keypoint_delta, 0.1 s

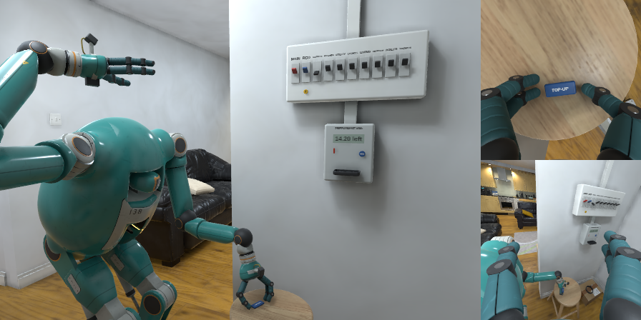R -286 -135 866, 72 7 69, 69 -17 -71, 126, tips 0 -75 146, 12 74 147, -12 74 147. L 58 641 1032, 22 94 -26, -87 7 -49, 61, tips 0 39 138, 12 -38 139, -12 -39 139. Camera 1104, 0 12 99, 100 1 0

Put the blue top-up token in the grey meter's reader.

L500502499521499512481502490t500488492i500513492m500513492
